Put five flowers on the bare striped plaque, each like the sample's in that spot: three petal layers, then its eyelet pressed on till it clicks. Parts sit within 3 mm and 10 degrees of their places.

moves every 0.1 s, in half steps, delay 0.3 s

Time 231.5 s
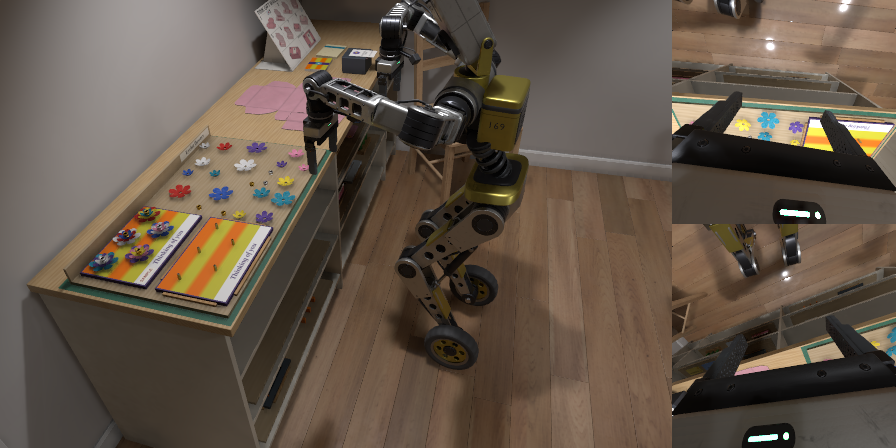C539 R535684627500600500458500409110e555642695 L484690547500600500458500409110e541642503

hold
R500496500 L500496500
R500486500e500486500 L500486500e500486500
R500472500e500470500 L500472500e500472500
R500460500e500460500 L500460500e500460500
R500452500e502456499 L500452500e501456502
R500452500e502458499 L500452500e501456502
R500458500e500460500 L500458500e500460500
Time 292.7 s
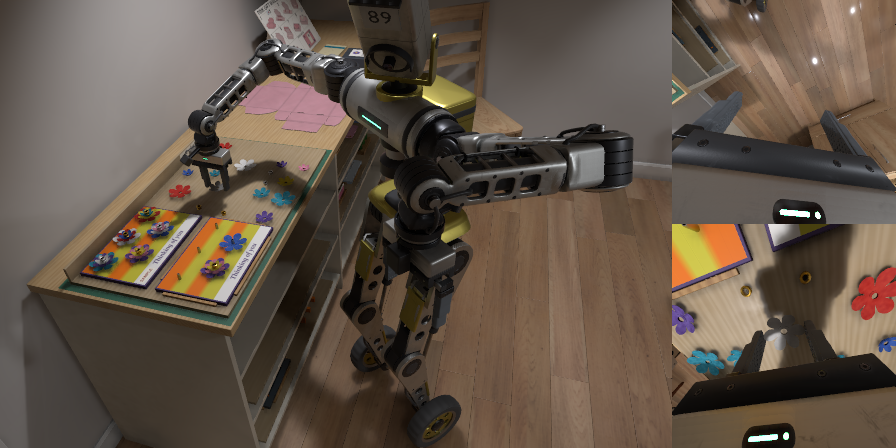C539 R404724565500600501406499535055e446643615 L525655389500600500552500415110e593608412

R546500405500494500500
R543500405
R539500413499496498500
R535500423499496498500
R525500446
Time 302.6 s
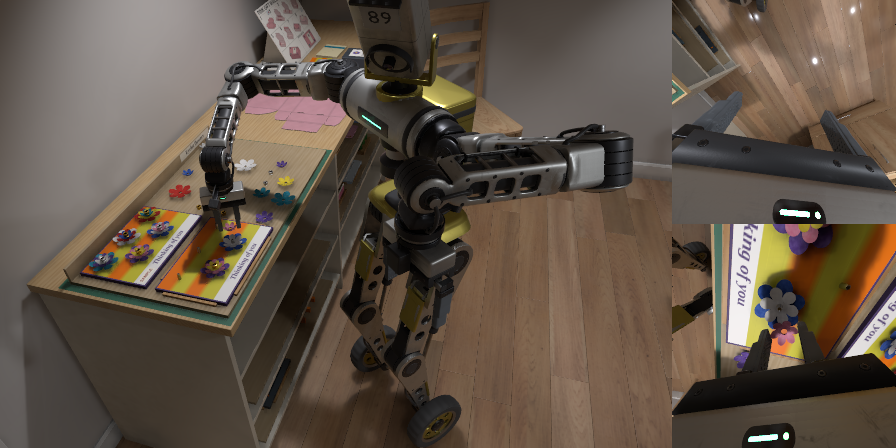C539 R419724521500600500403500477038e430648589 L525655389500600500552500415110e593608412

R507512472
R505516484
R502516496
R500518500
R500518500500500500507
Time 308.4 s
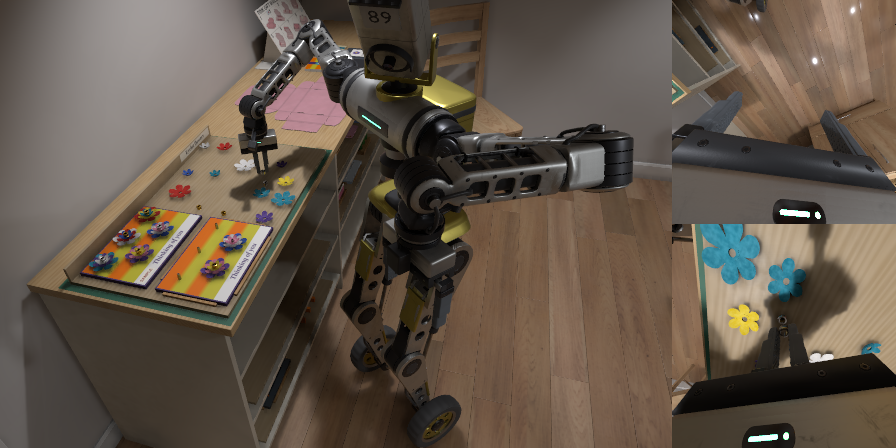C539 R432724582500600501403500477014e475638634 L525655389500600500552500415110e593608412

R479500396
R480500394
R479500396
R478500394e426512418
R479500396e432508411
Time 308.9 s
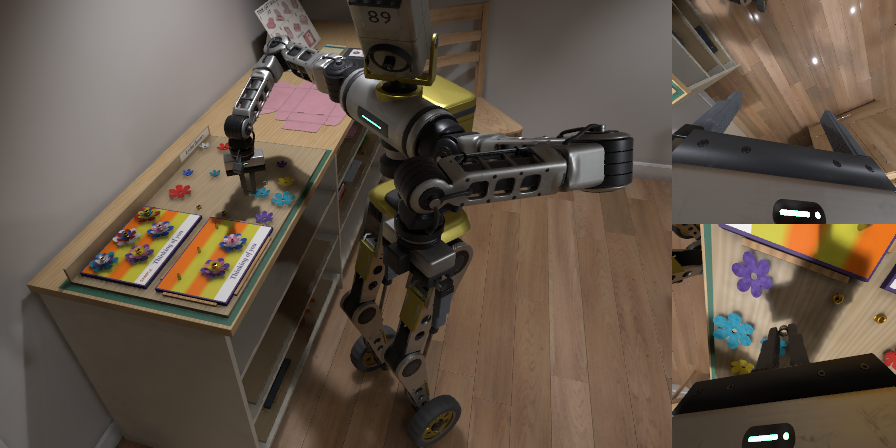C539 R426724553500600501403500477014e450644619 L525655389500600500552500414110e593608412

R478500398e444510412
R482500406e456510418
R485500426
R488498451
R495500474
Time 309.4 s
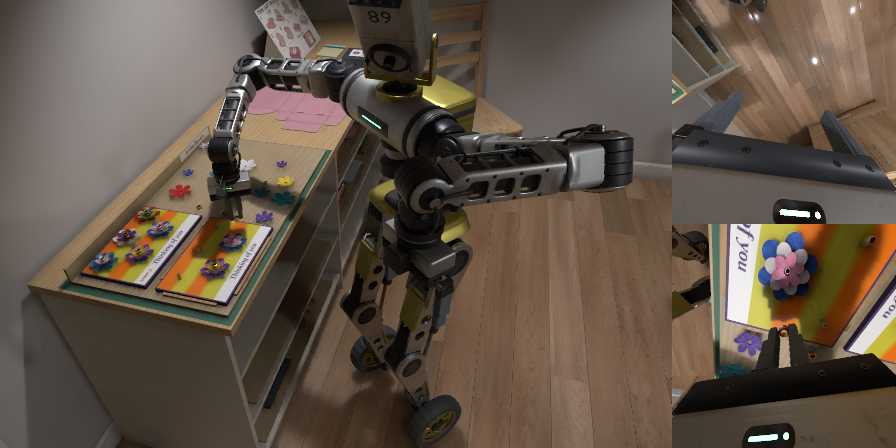C539 R421724528501600501403501477014e433647595 L525655389500600500552500415110e593608412

hold
hold
hold
hold
R503500490
R504500482
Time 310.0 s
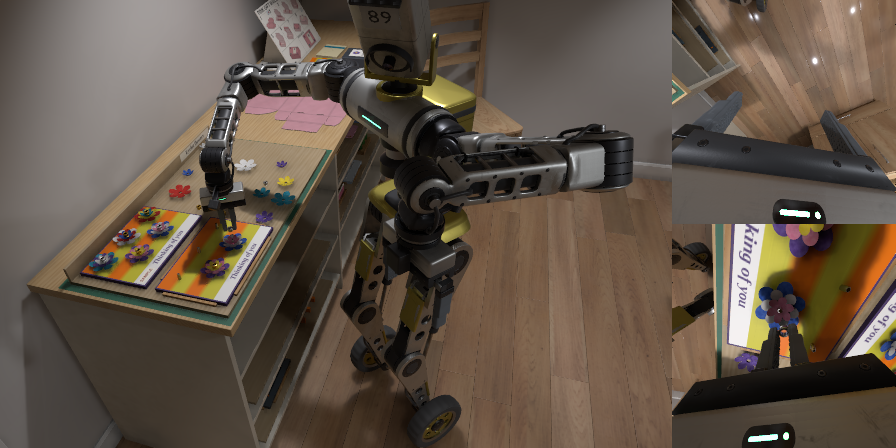C539 R419724521500600500403500477014e430648589 L525655389500600500552500414110e593608412

R506504475
R507508472498500501500
R506512481
R502514493
R500516500
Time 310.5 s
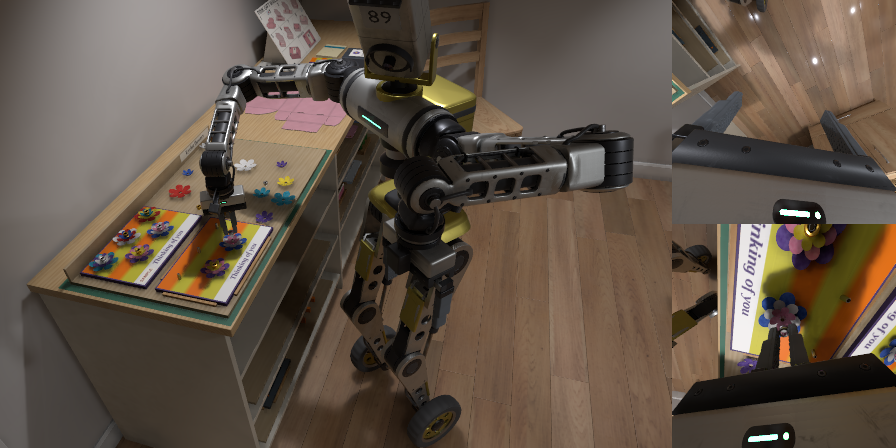C539 R420725516500600500403500477014e429649584 L525655389500600500552500415110e593608412

R498514501500500500510
R500508500500500500508
hold
R500500500
hold
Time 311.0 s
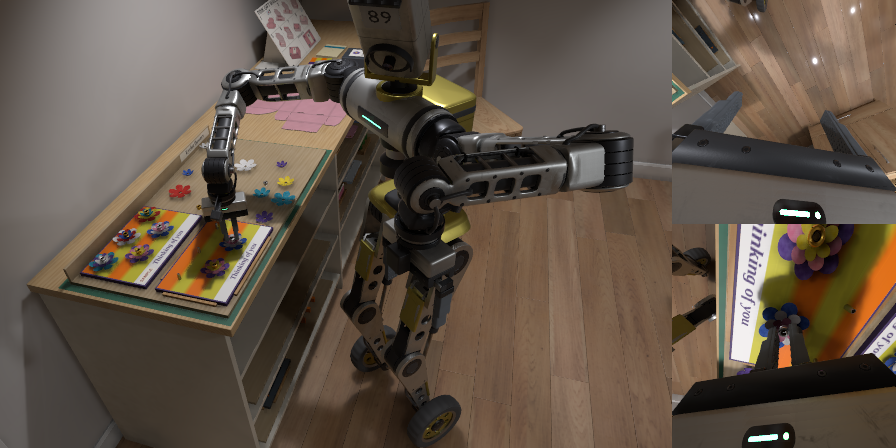C539 R420728515500600500403500477022e429651583 L525655389500600500552500414110e593608412

hold
R500490500
R500482500502500499478
R500486500
hold
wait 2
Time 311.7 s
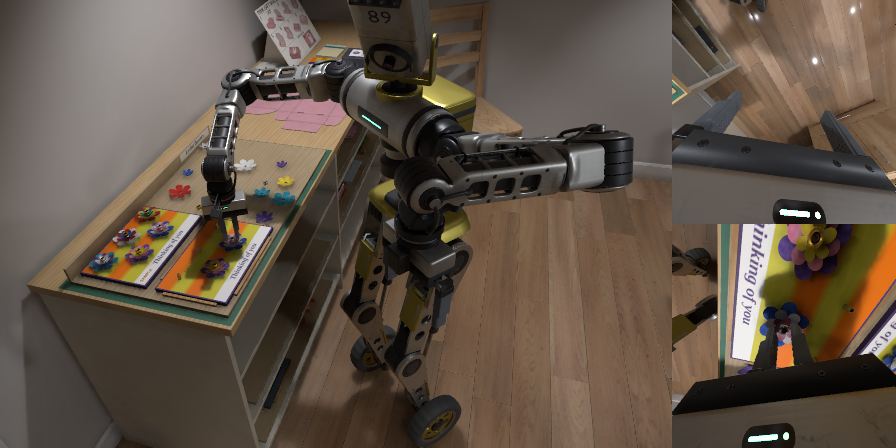C539 R420726515500600500403500477000e429650583 L525655389500600500552500415110e593608412

R500508500
R500516500
R500522500
R500524500
R501530502
R501536502
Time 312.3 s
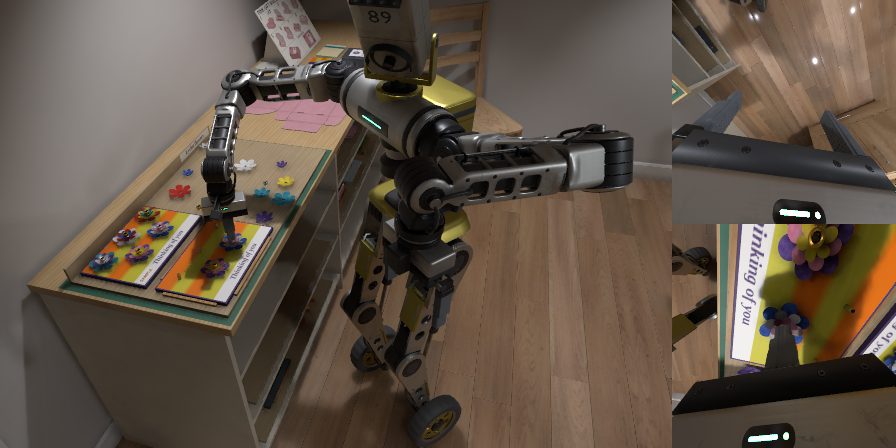C539 R420728515500600500403500477000e429651583 L525655389500600500552500414110e593608412

R500536500
hold
hold
R501526502
R500512503498500497500
R496492505
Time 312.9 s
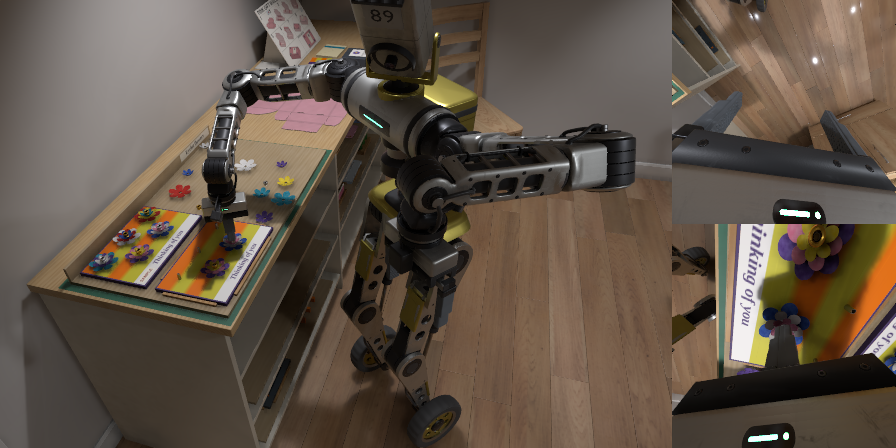C539 R421728515500600500403500477000e429651582 L526655389500600500552500414110e593608411

R490472513500502500512
R474464532500506500500
R458474554500510500511e511476542
R443490571500512500500
R438500577500514500512
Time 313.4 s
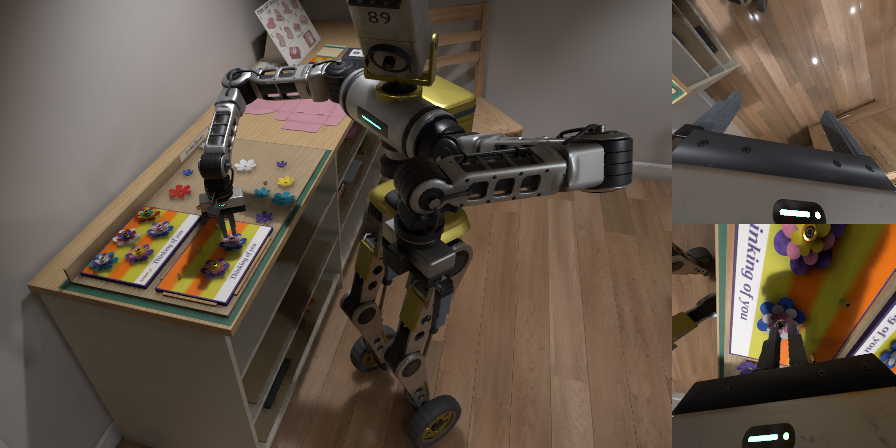C539 R417723520501600500402501480023e429649587 L525655389500600500552500415110e593608412

R436504578500514500500
R435504579500514500512
R436504581500514500500
R437506580500514500511
R437506580500514500500
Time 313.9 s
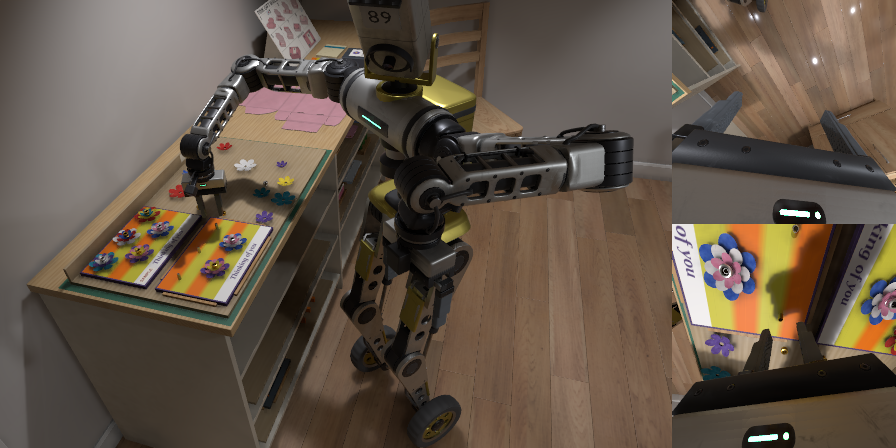C539 R399723541501600500400501493047e435646599 L525655389500600500552500415110e593608412

R435504579501514502512
R435504579501512502500
R436506578500512500512
R438508577500514500500
R440510573501514502500
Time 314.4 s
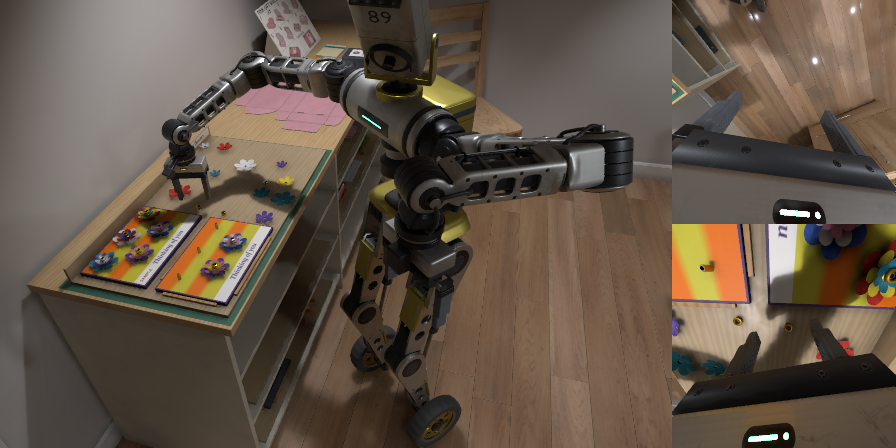C539 R383724561501600500400501505070e437647604 L525655389500600500552500415110e593608412

R449520566501512502500
R458528554500508500500
R473528533500506500500
R486524515
R496514505
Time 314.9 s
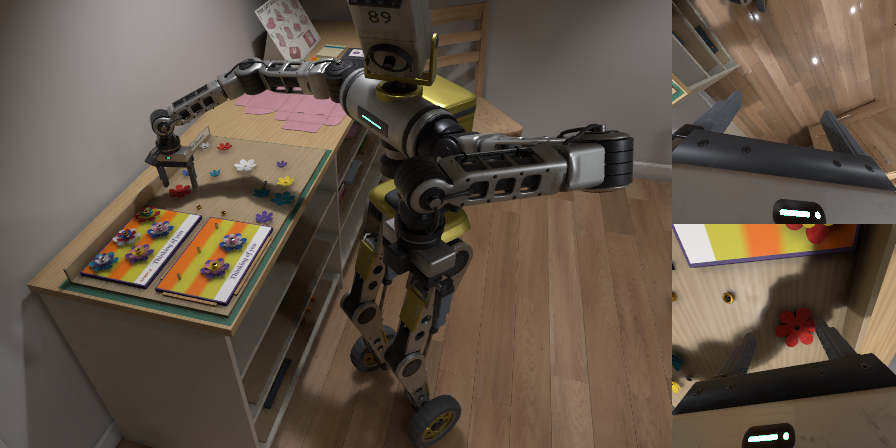C539 R368729581502600499401502516082e434651598 L525655389500600500552500414110e593608412

R498504501501500502500
hold
hold
R500508500501500502500
R500518500
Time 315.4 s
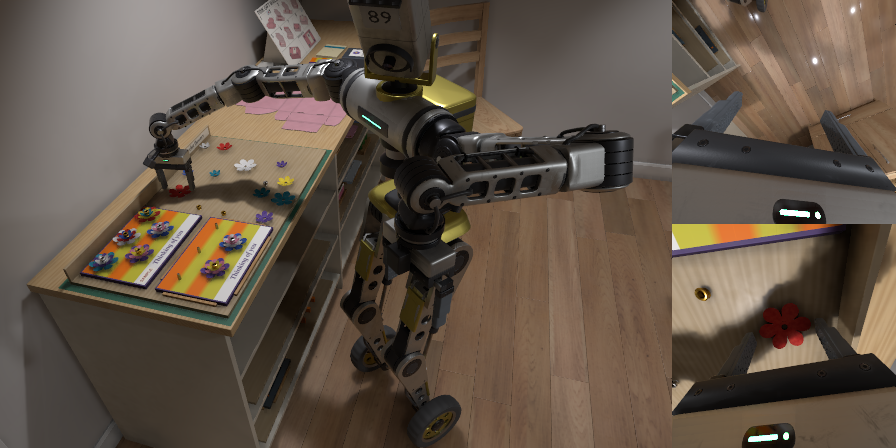C539 R367732582501600499401501517082e433653595 L525655389500600500552500414110e593608412

R500522500501500502500
R500518500
R500510500
R500504500
hold
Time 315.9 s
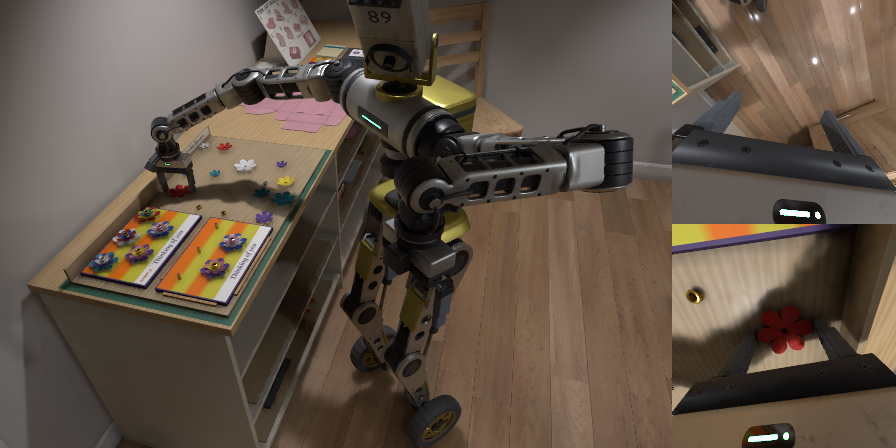C539 R367735582500600500401500517082e433655594 L525655389500600500552500414110e593608412

R500500500500500500497
R500500500500500500496
hold
R500500500500500500497
hold
hold
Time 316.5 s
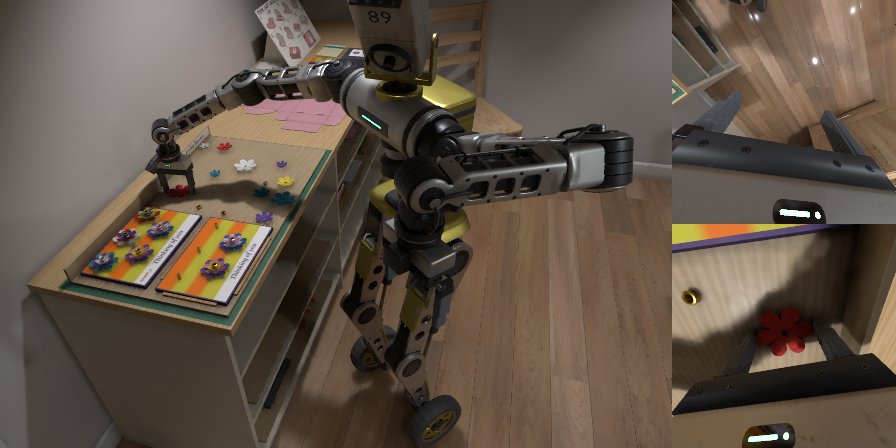C539 R367736582500600500401500517078e433655594 L525655389500600500552500415110e593608412

hold
R500496500
R500488500
R500472500e500476510
R505458496500498500500e502470519
R518452481500494500500
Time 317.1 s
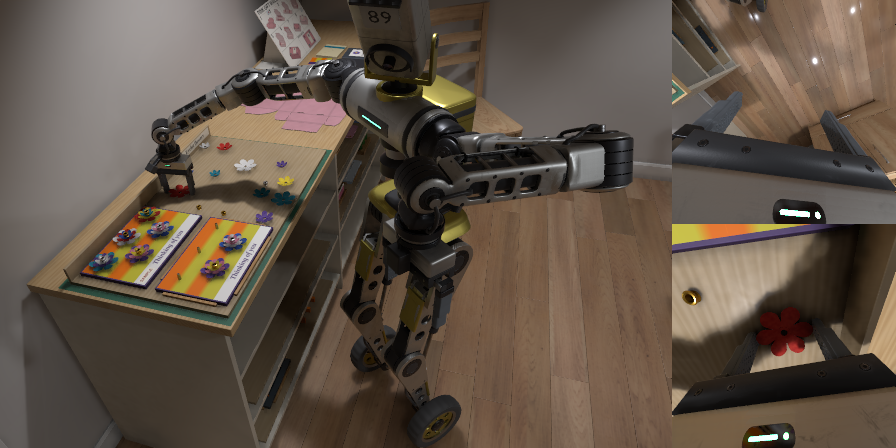C539 R367735582500600500401500517076e433654594 L525655389500600500552500415110e593608412

R535458463500490500500
R552472446500484500500
R564488432500480500500
R569496425499478498500
R571500424499476498500
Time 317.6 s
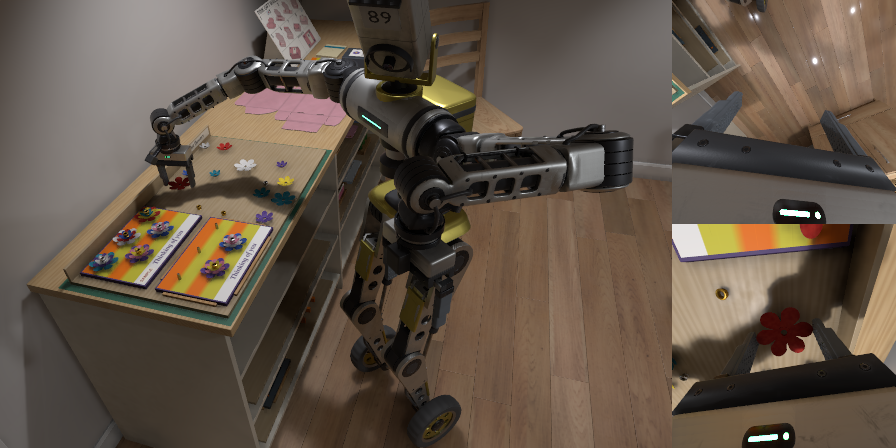C539 R372725576499600500401499511076e437647603 L525655389500600500552500414110e593608412

R572500423500476500500
R573500425500478500500
R567500429499480498500
R557500439499482498500
R542500456500486497500
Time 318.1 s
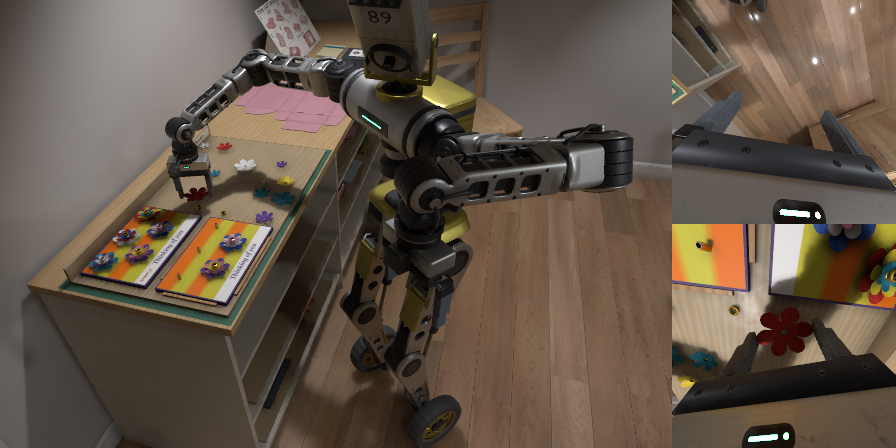C539 R392724556499600500401499490076e439646606 L525655389500600500552500415110e593608412

R525502474500492500500
R510502487500496500500e495494494
R504500495
hold
hold
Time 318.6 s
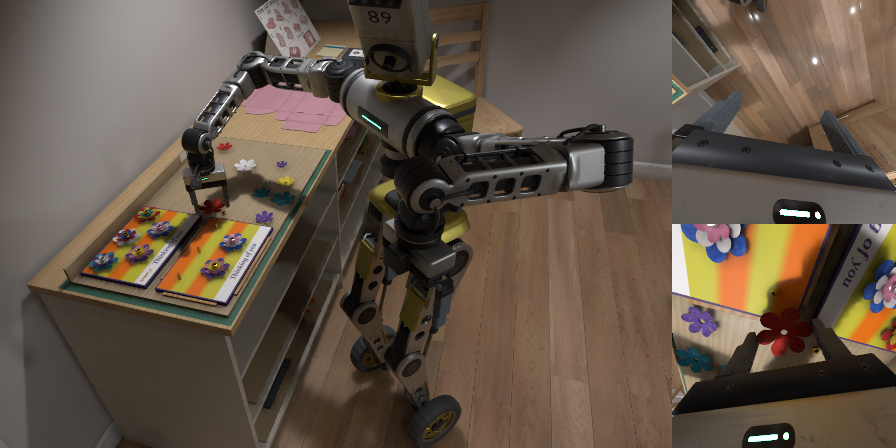C539 R403724543499600500403499477076e437646603 L525655389500600500552500415110e593608412

R503500490499500498500
R506500475
R510500460
R511502452
R509508463
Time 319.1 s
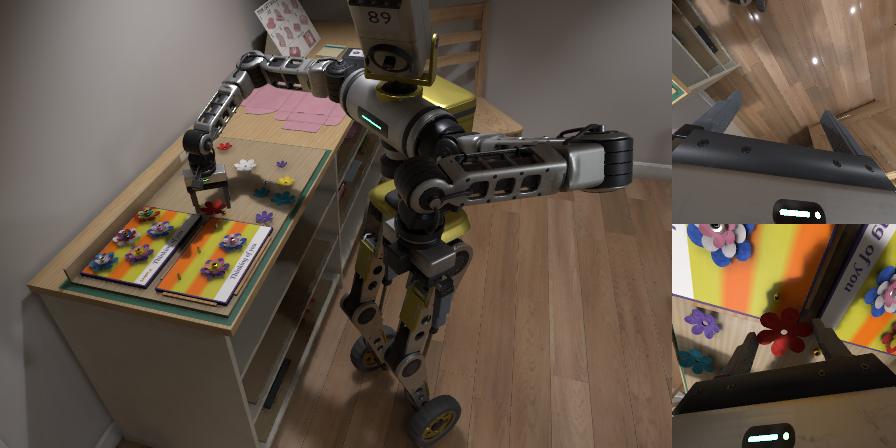C539 R404724541500600500403500477076e436646601 L525655389500600500552500414110e593608412

R506516481
R502518493
R499518498
R500520500
R500522500
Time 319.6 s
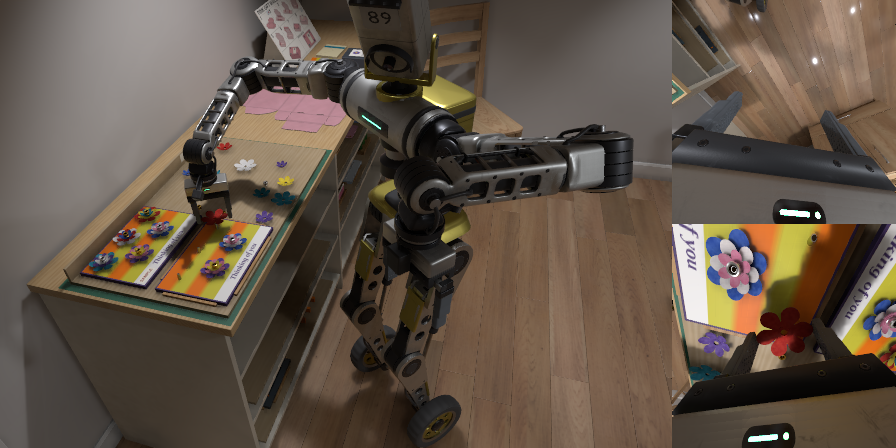C539 R406727533500600500403500477076e433648595 L525655389500600500552500414110e593608412

R500522500
R500520500500500500507
R500512500
hold
hold
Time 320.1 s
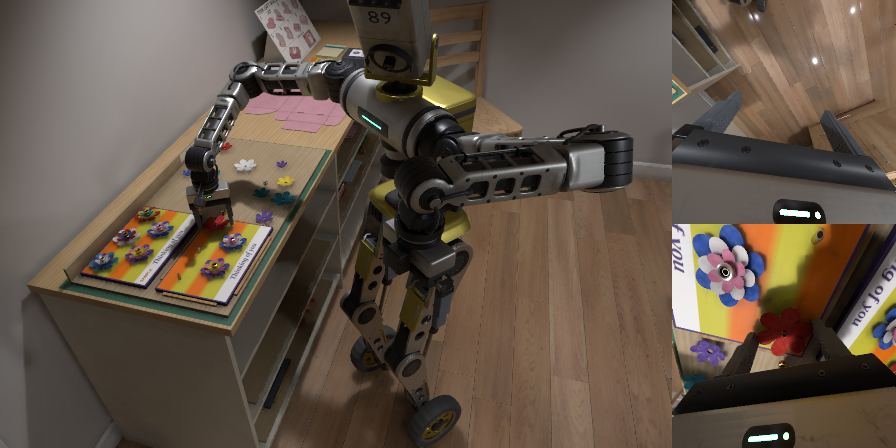C539 R406732533500600500403500477077e432650594 L525655389500600500552500415110e593608412

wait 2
R500488500
R501476502
R504462505
R507456512
R524462532500498503500
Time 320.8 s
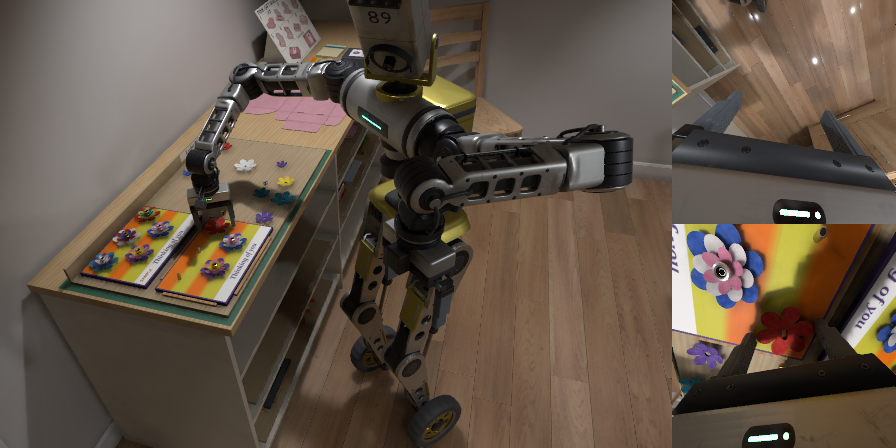C539 R406730533500600500403500477083e433649595 L525655389500600500552500414110e593608412

R541476554501496502500
R552490569500496500500
R558500577499496498489
R561506581499496498500
R561506581502496499484
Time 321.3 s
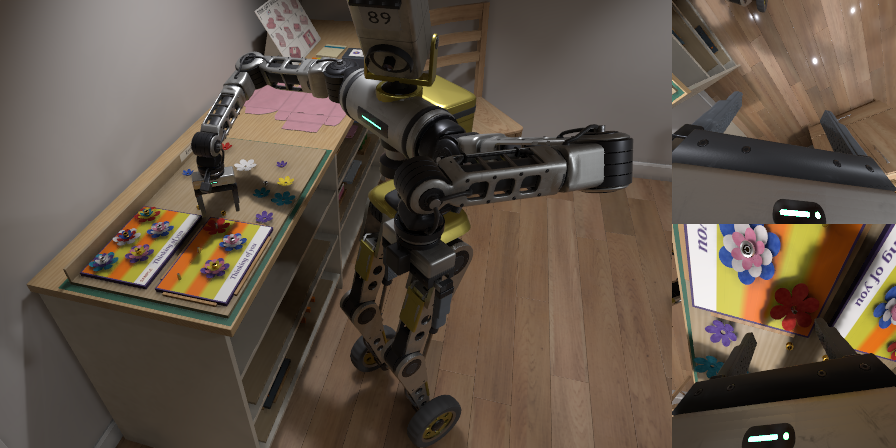C539 R414722543499600500403499475083e440646608 L525655389500600500552500414110e593608412

R563506580502494499500
R562506579
R561506581500496500500
R560506580500494500500e593478550
R559508578e595480539
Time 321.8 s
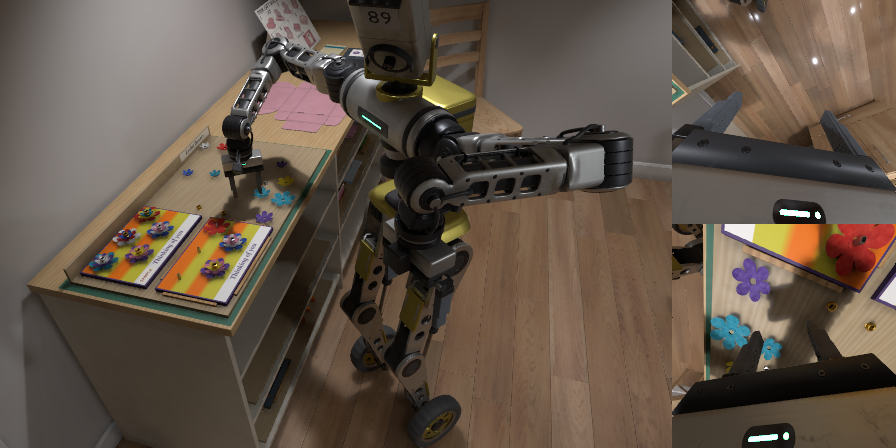C539 R431723566500600500404499471062e460642627 L525655389500600500552500415110e593608412

R555510573502496499500e587476529
R549520565502496499500e573476520
R541528554
R525528534500498500500
R511524514
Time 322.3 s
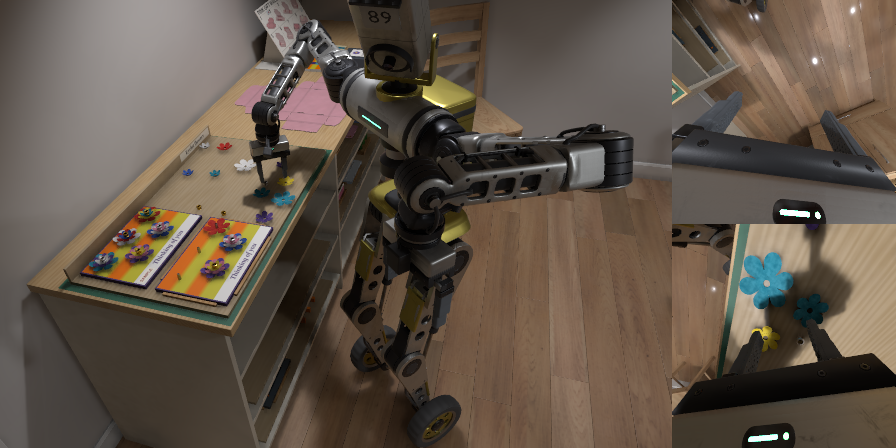C539 R447727586500600500406499467062e484635636 L525655389500600500552500415110e593608412

R504514505
hold
R500500500
hold
R499502498
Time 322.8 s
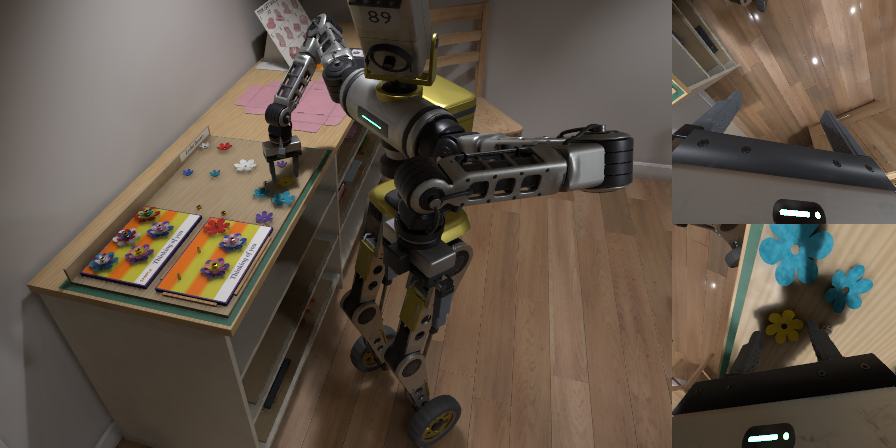C539 R451731591499600500406499466062e487634637 L525655389500600500552500414110e593608412

R499508498
R498516497500500497500
R499518498
R499516498500500500500
R500510500
hold
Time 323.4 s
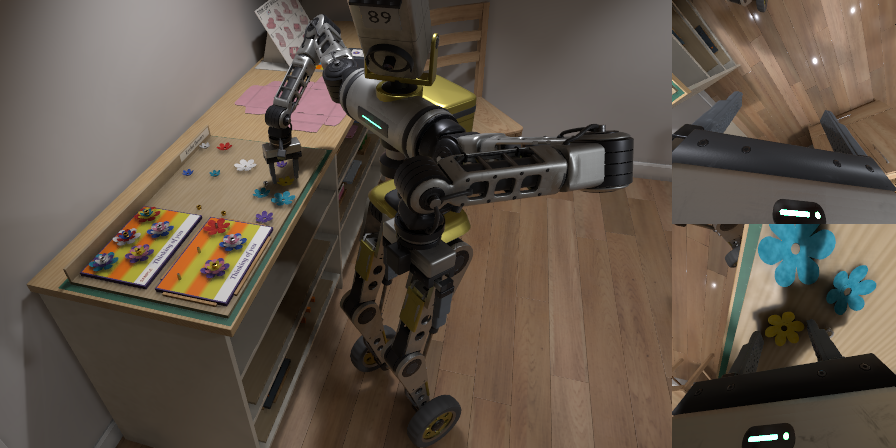C539 R450734590501600500406501466062e483635636 L525655389500600500552500415110e593608412

R500500500
R500500500500500500497
hold
R500500500500500500497
hold
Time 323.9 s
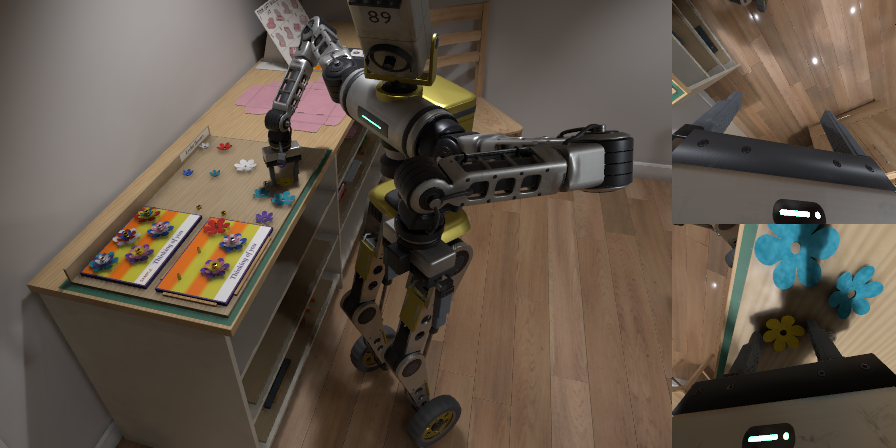C539 R450736590500600500406500466062e482635636 L525655389500600500552500415110e593608412

hold
R500494500
R500488500
R499474498
R496460495500502500500
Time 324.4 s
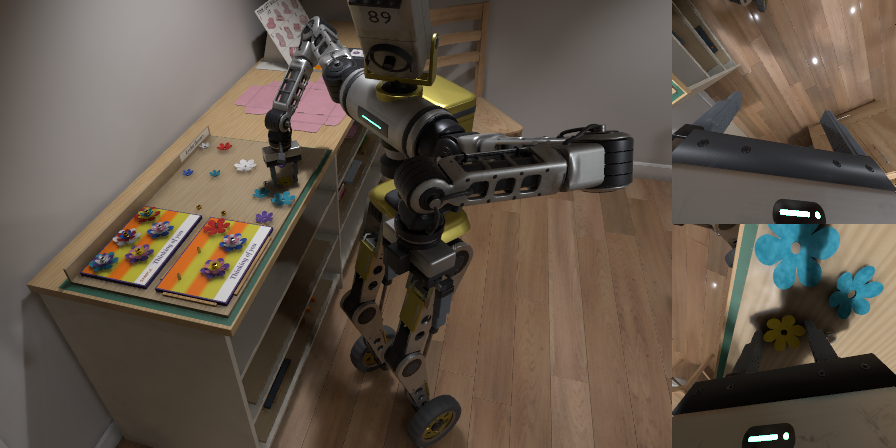C539 R450735590500600500406500466056e483635636 L525655389500600500552500415110e593608412

R482454479500508500500
R467460460500514500500e478516497
R450476440500522500500e440532487
R439488429500526500500
R434496422500528500500
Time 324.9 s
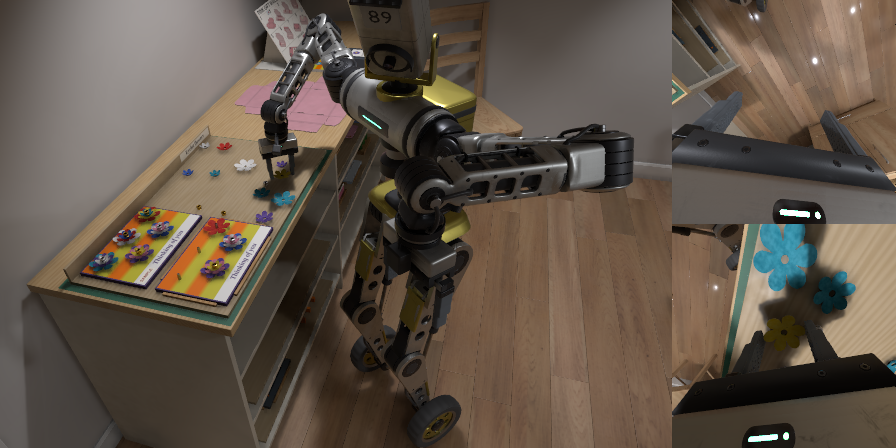C539 R445725584500600500404500473056e484635636 L525655389500600500552500414110e593608412

R434500419500530500500
R431500419500530500500
R433500421500530500500
R433500421500530500500
R434500422498530501500
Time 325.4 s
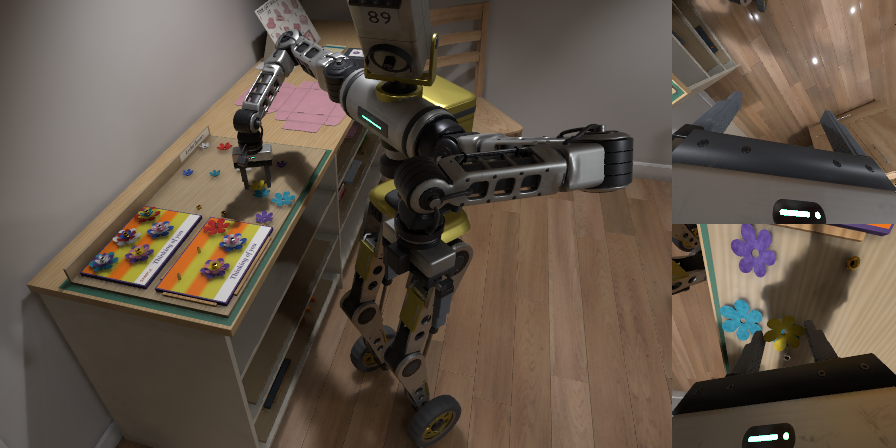C539 R427724563501600500400501500056e458642625 L525655389500600500552500415110e593608412

R440500427498528501500e441504435
R447500437500524500500
R461498455501516502500
R478500471500508503500
R490500487498504501500
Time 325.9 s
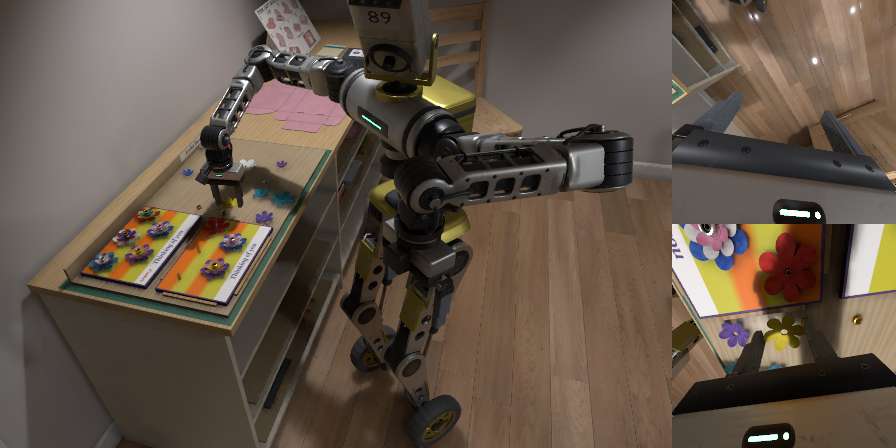C539 R411724545501600500403501524056e439645607 L525655389500600500552500415110e593608412

hold
hold
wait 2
R497500490
R492502476501500502500
R489504466
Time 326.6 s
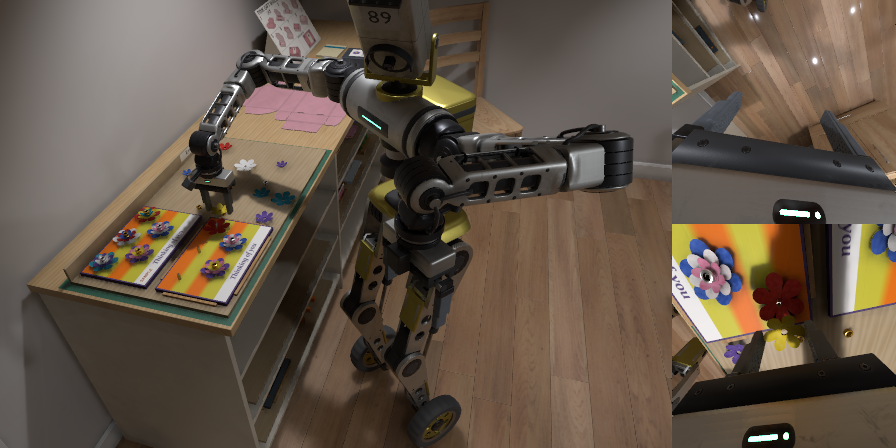C539 R408724541500600500404500529056e437645603 L525655389500600500552500414110e593608412

R488506464
R492510476
R497516490
R499518498
R500520500
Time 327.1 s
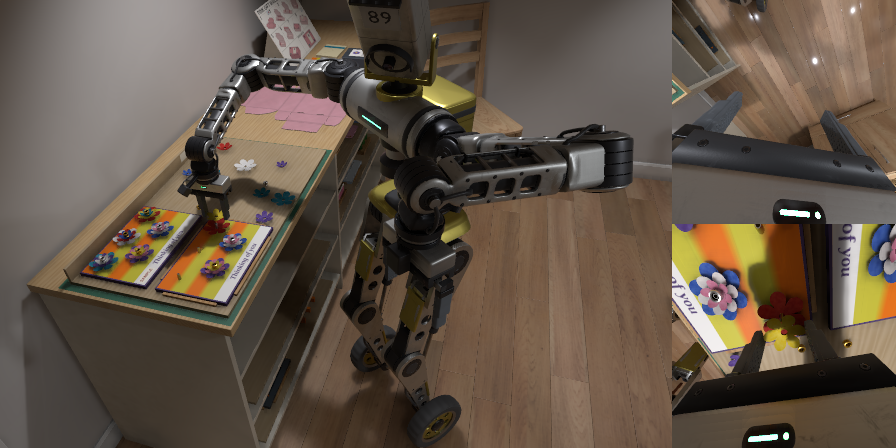C539 R406725533500600500404500529056e433647596 L525655389500600500552500415110e593608412

R500520500
R500518500500500500506
R500510500
R500504500
hold
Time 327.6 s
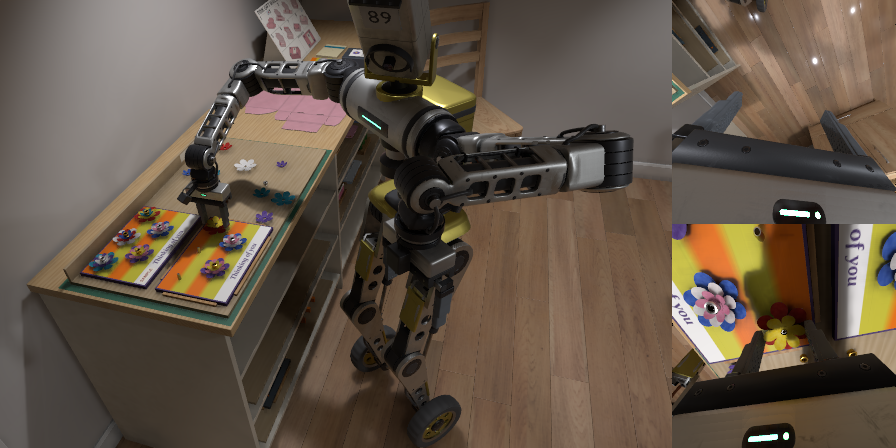C539 R406730533500600500404500529062e433649594 L525655389500600500552500415110e593608412

hold
R500486500
R500472503
R496462518
R492462536500498500500
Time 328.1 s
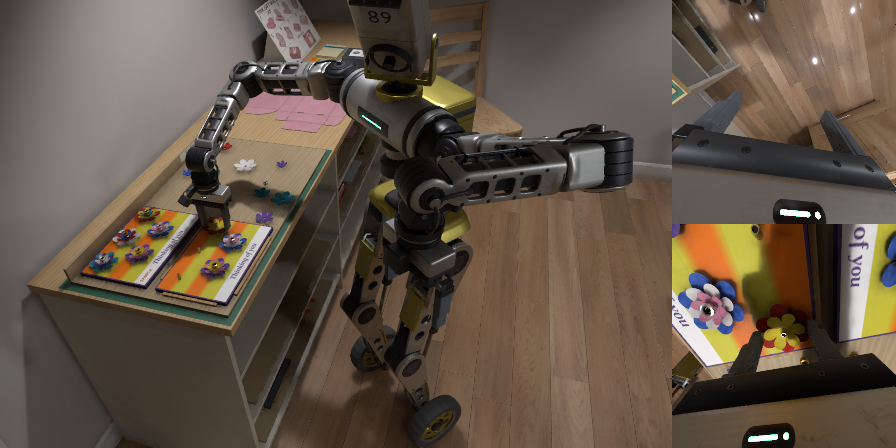C539 R406730533500600500404500529062e433649595 L525655389500600500552500415110e593608412

R485474566
R480488593500496500500
R477498605500496500500
R476504608500496500483
R478506610502496499500
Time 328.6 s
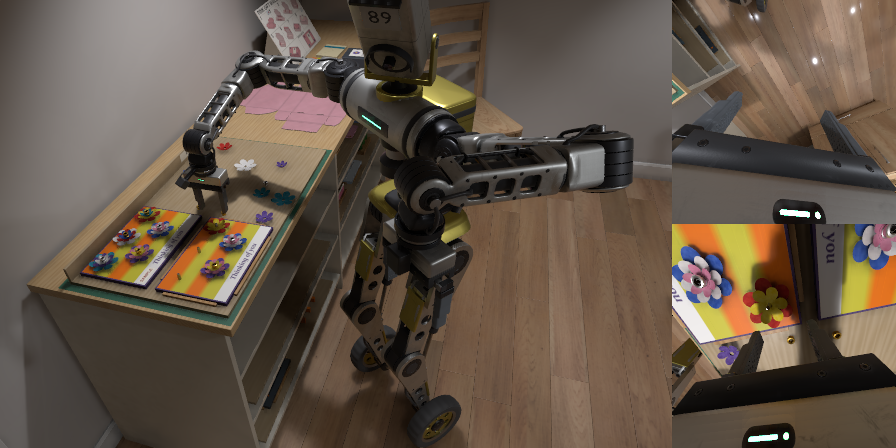C539 R403722547500600500404500527062e439645606 L525655389500600500552500414110e593608412

R478506610502496499500
R476506608500496500500
R476506608500496500500
R478508607
R478510604500496500500
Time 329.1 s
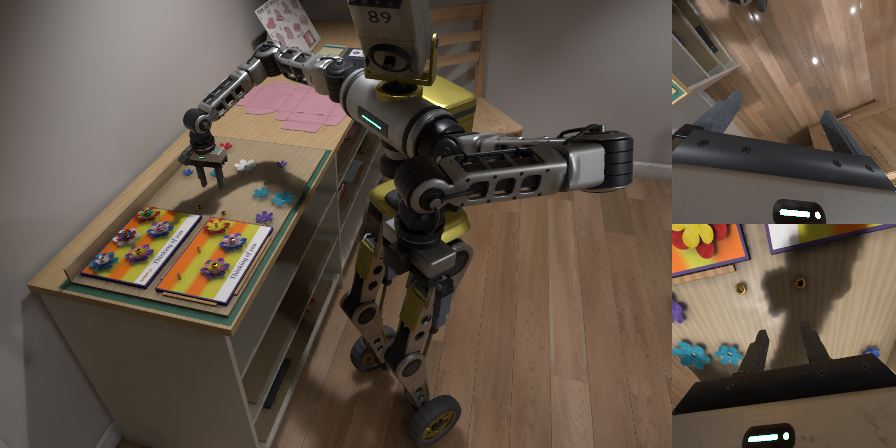C539 R397723577500600500403500523045e450644619 L525655389500600500552500415110e593608412

R480518593
R482526579
R489530551501498502500
R495528524
R499518506
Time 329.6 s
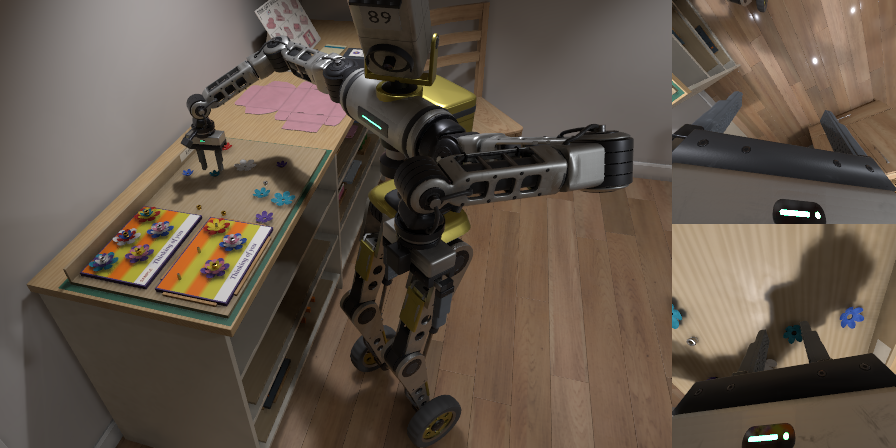C539 R391728603500600500402500521045e454643622 L525655389500600500552500415110e593608412

hold
hold
hold
R500506500
R500514500
R500518500
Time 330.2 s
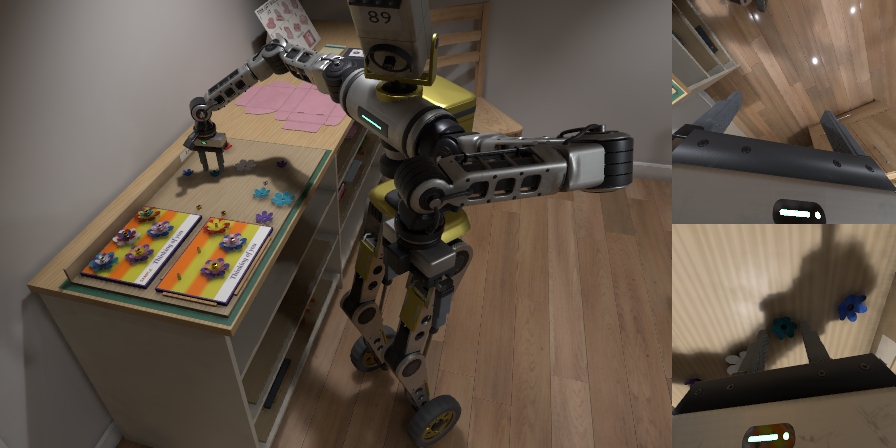C539 R390732606500600500402500520045e453644622 L525655389500600500552500414110e593608412

R500516500499498498500
hold
hold
hold
R500500500501500502497
